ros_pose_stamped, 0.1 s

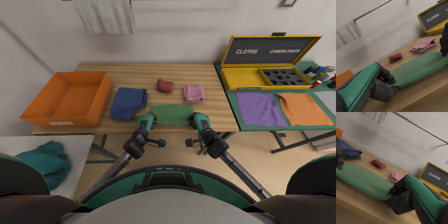R 382 -126 27, 43 22 -87, 90 0 45, 6, tips 15 35 124, 21 55 126, 4 57 125, -12 61 121, -29 60 110. L 382 71 27, 44 -21 -88, -89 0 -45, 7, tips 15 -36 124, 21 -57 126, 4 -59 126, -13 -58 121, -29 -58 110. Base. Head 0 54. Camera 93 0 570, 54 0 -84, 0 -100 0
right_pose: {position: {x: 0.3824, y: -0.1257, z: 0.0275}, orientation: {x: 0.665, y: 0.703, z: 0.237, w: 0.085}}
right_gripper: {position: 0.0062}
right_thumb: {thumb_x: 0.0152, thumb_y: 0.0351, thumb_z: 0.1238}
right_index: {index_x: 0.0213, index_y: 0.0552, index_z: 0.1260}
right_middle: {middle_x: 0.0040, middle_y: 0.0573, middle_z: 0.1247}
right_ring: {ring_x: -0.0121, ring_y: 0.0614, ring_z: 0.1211}
right_little: {little_x: -0.0286, little_y: 0.0598, little_z: 0.1095}
left_pose: {position: {x: 0.3818, y: 0.0714, z: 0.0266}, orientation: {x: -0.666, y: 0.703, z: -0.233, w: 0.090}}
left_gripper: {position: 0.0071}
left_thumb: {thumb_x: 0.0146, thumb_y: -0.0359, thumb_z: 0.1237}
left_index: {index_x: 0.0206, index_y: -0.0574, index_z: 0.1259}
left_middle: {middle_x: 0.0042, middle_y: -0.0587, middle_z: 0.1255}
left_ring: {ring_x: -0.0125, ring_y: -0.0580, ring_z: 0.1213}
left_little: {little_x: -0.0289, little_y: -0.0575, little_z: 0.1101}
base: {forward: 0.0000, left: 0.0000, turn_left: 0.000}
head: {pan: -0.001, tilt: 0.948}

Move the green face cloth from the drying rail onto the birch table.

right_pose: {position: {x: 0.3790, y: -0.1257, z: 0.0268}, orientation: {x: 0.672, y: 0.706, z: 0.215, w: 0.062}}
right_gripper: {position: 0.0361}
right_thumb: {thumb_x: 0.0153, thumb_y: 0.0194, thumb_z: 0.1244}
right_index: {index_x: 0.0208, index_y: 0.0739, index_z: 0.1254}
right_middle: {middle_x: 0.0040, middle_y: 0.0722, middle_z: 0.1248}
right_ring: {ring_x: -0.0121, ring_y: 0.0715, ring_z: 0.1211}
right_little: {little_x: -0.0286, little_y: 0.0713, little_z: 0.1095}
left_pose: {position: {x: 0.3789, y: 0.0719, z: 0.0260}, orientation: {x: -0.673, y: 0.706, z: -0.211, w: 0.068}}
left_gripper: {position: 0.0386}
left_thumb: {thumb_x: 0.0152, thumb_y: -0.0192, thumb_z: 0.1243}
left_index: {index_x: 0.0211, index_y: -0.0752, index_z: 0.1254}
left_middle: {middle_x: 0.0037, middle_y: -0.0736, middle_z: 0.1252}
left_ring: {ring_x: -0.0125, ring_y: -0.0725, ring_z: 0.1213}
left_little: {little_x: -0.0277, little_y: -0.0743, little_z: 0.1092}
base: {forward: -0.0001, left: 0.0002, turn_left: 0.000}
